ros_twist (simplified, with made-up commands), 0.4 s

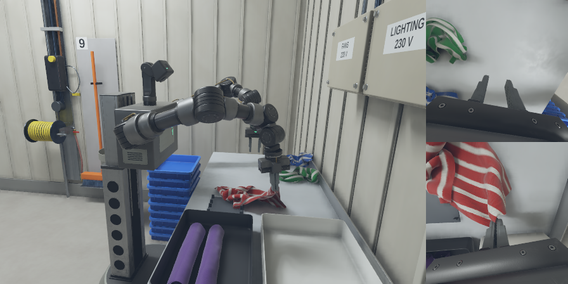R 652 -236 122, 12 1 -99, 96 27 11, 3. L 560 213 142, 0 0 -100, -100 -3 0, 36. Base. Camera 580 -1249 558, -17 95 -25, 98 17 1

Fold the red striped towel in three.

right_twist: {linear: {x: 0.020, y: -0.053, z: 0.009}, angular: {x: 0.00, y: -0.05, z: 0.04}}
right_gripper: {position: 0.004}
left_twist: {linear: {x: 0.000, y: 0.000, z: 0.000}, angular: {x: 0.00, y: 0.00, z: 0.00}}
left_gripper: {position: 0.036}
cmd_vel: {linear: {x: 0.000, y: 0.000}, angular: {z: 0.000}}
